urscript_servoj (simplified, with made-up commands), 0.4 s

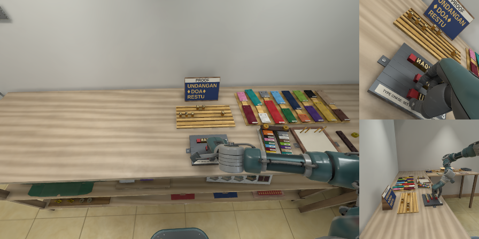R joints 54 61 -94 129 15 -69 87, 416 -152 38, 0 0 -100, 100 -1 0, 9, tips 15 30 125, 16 64 125, 7 44 68, -9 40 60, -21 39 55. Torso joints 736. Base. Camera 128 -8 652, 62 -3 -78, -5 -100 0
servoj([0.9470, 1.0605, -1.6382, 2.2499, 0.2563, -1.2023, 1.5142])
rq_move(231)
set_thumb([0.015, 0.030, 0.125])
set_index([0.016, 0.064, 0.125])
set_middle([0.007, 0.044, 0.068])
set_ring([-0.009, 0.040, 0.060])
set_little([-0.021, 0.039, 0.055])
set_torso([0.736])
set_base([0.000, 0.000, 0.0000])

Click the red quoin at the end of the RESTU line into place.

servoj([0.9812, 1.0825, -1.6100, 2.2986, 0.3166, -1.2378, 1.4858])
rq_move(220)
set_thumb([0.015, 0.027, 0.125])
set_index([0.015, 0.066, 0.125])
set_middle([0.006, 0.044, 0.071])
set_ring([-0.009, 0.040, 0.063])
set_little([-0.021, 0.039, 0.057])
set_base([0.000, 0.000, -0.0002])
